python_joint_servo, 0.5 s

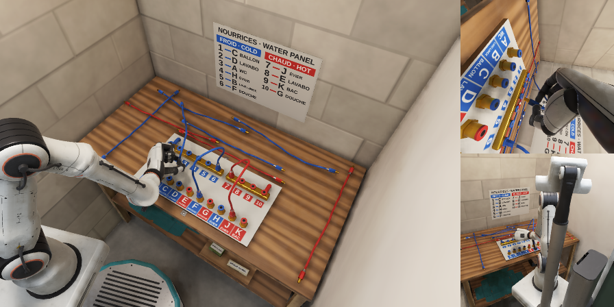R joints 39 20 139 -36 -61 -33, 572 -235 131, 67 -51 -54, 62 78 4, 0, tips 24 51 155, 26 79 157, 9 63 89, -14 61 80, -31 59 72. Torso joints 588. Base. Camera -62 -603 1124, 58 14 -80, 24 -97 0
arm.servo_j([0.687, 0.357, 2.424, -0.635, -1.066, -0.573])
arm.gripper.move(0.000)
arm.move_thumb(0.024, 0.051, 0.155)
arm.move_index(0.026, 0.079, 0.157)
arm.move_middle(0.009, 0.063, 0.089)
arm.move_ring(-0.014, 0.061, 0.080)
arm.move_little(-0.031, 0.059, 0.072)
torso.move(0.588)
base.move(0.000, 0.000, 0.000)

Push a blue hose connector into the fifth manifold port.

arm.servo_j([0.486, 0.487, 2.273, 0.137, -0.969, -0.992])
arm.move_thumb(0.028, 0.074, 0.142)
arm.move_index(0.031, 0.058, 0.143)
arm.move_ring(-0.014, 0.062, 0.079)
arm.move_little(-0.030, 0.059, 0.073)
